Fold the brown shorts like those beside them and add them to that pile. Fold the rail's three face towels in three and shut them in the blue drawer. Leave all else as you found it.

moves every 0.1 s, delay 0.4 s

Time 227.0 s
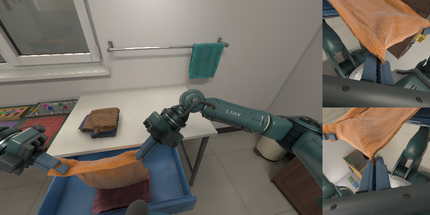C536 R483586299433560456564576508003e592567308 L438587290578560483562423516003e366545231

R501507493 L501507493499500500500
R500503497 L501503496
hold
hold
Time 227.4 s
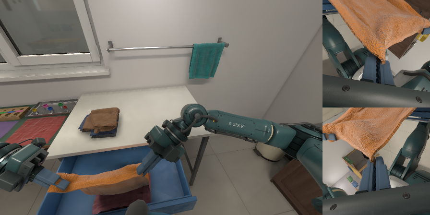C536 R485593292433560456564576507003e595571305 L439594284578560482562424516003e366545225

hold
R500500500
hold
hold
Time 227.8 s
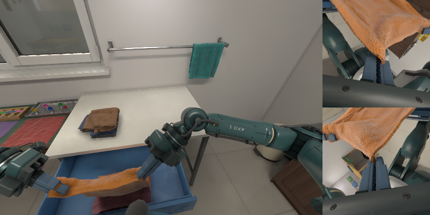C536 R485594291433560456564576507003e595572304 L439595283578560482562424517003e366545225

hold
hold
hold
hold
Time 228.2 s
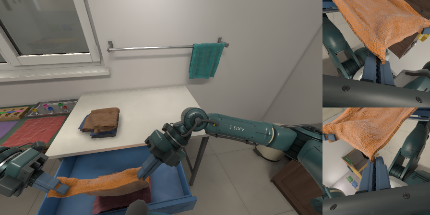C536 R485594291433560456564576507003e595572304 L439595283578560482562424517003e366545225

hold
hold
hold
hold
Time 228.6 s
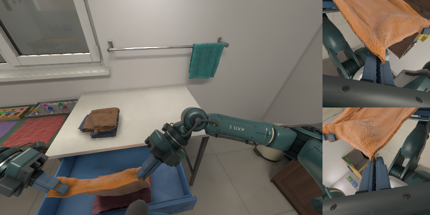C536 R485594291433560456564576507003e595572304 L439595283578560482562424517003e366545225

hold
hold
R500497503 L499497503
R500492506 L499493507
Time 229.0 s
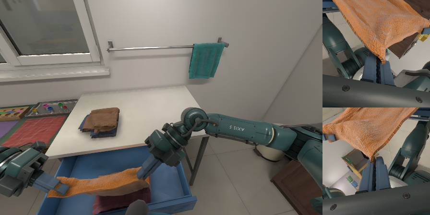C536 R485594291433560456564576507003e595572304 L439595283578560482562424517003e366545225

R499488510 L498489510501500500500
R498486513 L498486513
R498484514 L497484514501499500500
R498484514 L498484514
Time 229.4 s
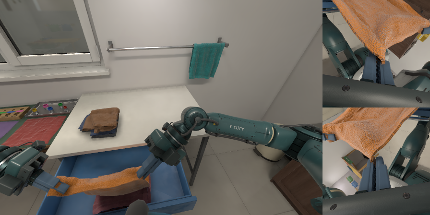C536 R485593292433560456564576507003e595571304 L439594284578560482562424517003e366545226

R498485514501500500500 L498485514501500500500
R498485514 L498485514501500500500
R498485514e497496504 L497485515e501494511
R498485514501501501500e495492505 L497485515501500500500
